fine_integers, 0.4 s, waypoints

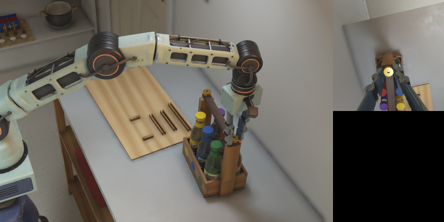R 660 -216 273, 1 1 -100, -100 -7 -1, 25. Base. Camera 35 -1055 1309, 32 66 -68, 91 -41 3
66000,-21619,27346,-22883,21302,31,2533,0,0,0

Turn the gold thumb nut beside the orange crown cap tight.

65991,-21621,27342,-12140,28849,72,0,-10,4,1
